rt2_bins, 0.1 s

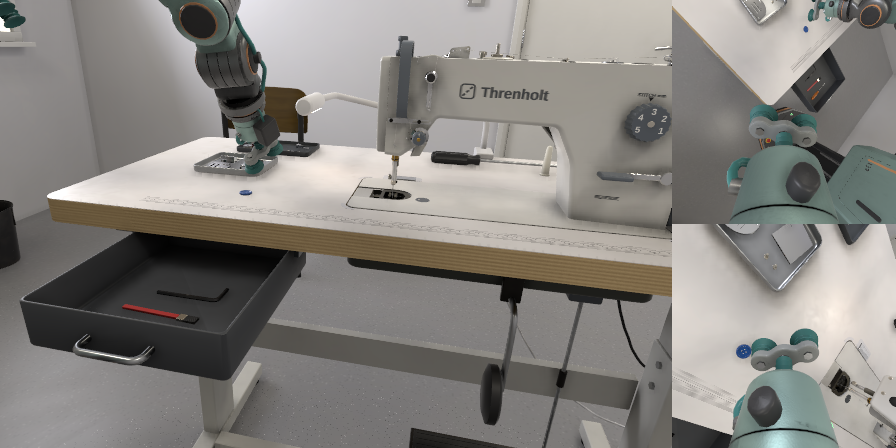R 666 -296 813, 54 -4 -84, 73 -46 50, 40. L 571 66 1024, 0 -54 -84, -80 -51 32, 40. Camera -49 -581 996, 91 20 -37, 22 -97 2

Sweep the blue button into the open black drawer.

0 126 129 122 128 128 128 0 128 128 128 128 128 128 0
